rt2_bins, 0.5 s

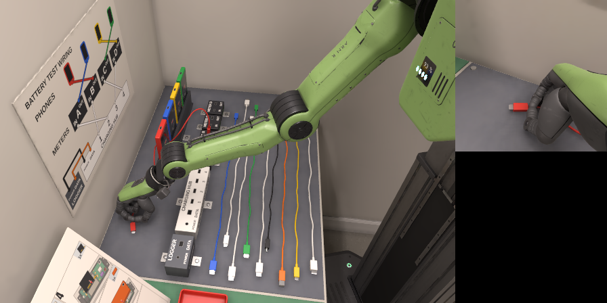R 661 -152 1, 11 27 -96, 92 -38 0, 0, tips 18 40 106, 19 51 107, 7 44 69, -10 41 60. Base. Camera 526 412 824, -13 -68 -73, -98 18 0

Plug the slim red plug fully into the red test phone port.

0 129 128 130 128 128 128 255 128 128 128 128 128 128 128 128 128 128 128 128 128 128 128
